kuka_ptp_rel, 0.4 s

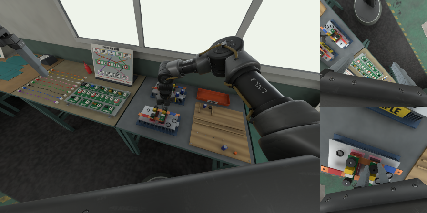R joints 94 7 -121 81 -60 9 -22, 560 -103 944, 0 0 -100, 11 -99 0, 24. L joints 160 37 -130 114 -80 51 165, 400 321 1362, 0 0 -100, -22 98 0, 110. Torso joints 844. Base. Camera 124 -10 1532, 61 -8 -79, -14 -99 0

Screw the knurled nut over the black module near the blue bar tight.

R: PTP_REL {A1 -4.29, A2 2.29, A3 8.98, A4 -1.36, A5 -7.79, A6 -4.86, A7 46.95}
R: GRIP(17.0)
L: PTP_REL {A1 0.07, A2 0.11, A3 0.03, A4 0.10, A5 -0.06, A6 0.00, A7 0.00}
